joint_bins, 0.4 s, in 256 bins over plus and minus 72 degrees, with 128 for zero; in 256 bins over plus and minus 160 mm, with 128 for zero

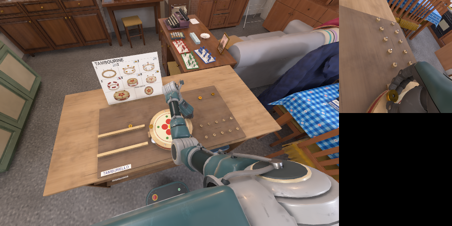R joints 28 -9 11 67 -44 -115 120, 499 -231 77, 1 0 -100, -70 -71 -1, 17, tips 14 30 124, 24 62 125, 6 62 125, -10 43 56, -22 42 51. Torso joints 856. Base. Camera 120 -20 763, 52 -14 -84, -27 -96 0

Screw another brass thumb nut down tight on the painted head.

137 123 148 119 118 128 141 4 128 130 127 128 127 127 127 127 128 128 128 128 128 128 128 128 128 128 128
